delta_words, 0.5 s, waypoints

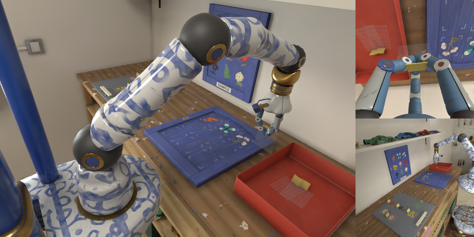R 318 439 632, 0 100 2, 0 -2 100, 0, tips 0 -5 145, 7 3 146, -7 6 145. Base. Camera 593, 2 53 85, 100 -3 0

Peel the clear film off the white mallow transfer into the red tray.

R right 56 down 2 near 111 tipaway 0 open 6t500511494i478494486m516490488 B500500500
